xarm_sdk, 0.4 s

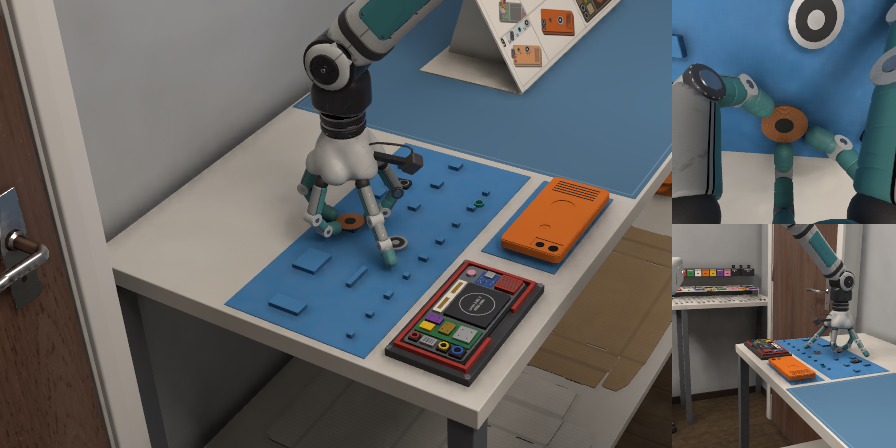R 694 182 5, 0 0 -100, 61 79 0, 38, tips 0 -27 133, 109 -35 133, 16 22 133, -16 22 133, -112 -36 130. Base. Camera -211 1068 874, 60 -57 -57, -72 -69 -6
arm.set_servo_cartesian([694.0, 182.5, 5.1, -179.9, -0.1, 142.5])
arm.set_gripper_position(205)
arm.move_thumb(0.0, -26.5, 132.9)
arm.move_index(108.9, -35.4, 132.8)
arm.move_middle(16.1, 22.1, 132.8)
arm.move_ring(-16.2, 21.9, 132.8)
arm.move_little(-111.7, -36.4, 130.2)
base.move(0.0, 0.0, 0.0)

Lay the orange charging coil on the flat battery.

arm.set_gripper_position(173)
arm.move_thumb(0.0, -23.8, 132.4)
arm.move_index(111.1, -36.0, 130.6)
arm.move_middle(14.4, 19.7, 132.1)
arm.move_ring(-14.1, 19.5, 131.5)
arm.move_little(-111.3, -35.9, 130.6)
